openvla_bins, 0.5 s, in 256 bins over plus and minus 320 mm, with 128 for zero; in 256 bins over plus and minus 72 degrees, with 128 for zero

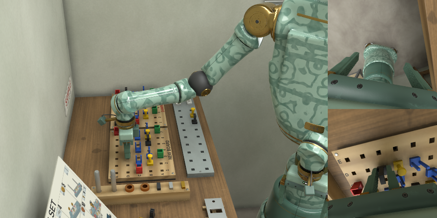R -133 160 1520, 0 86 51, -8 -51 85, 21. L 402 284 1216, 0 85 52, -85 -27 45, 110. Base. Camera 1774, 0 -85 -52

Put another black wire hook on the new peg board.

127 131 130 128 128 128 0 128 128 128 128 128 128 255 128 128 128
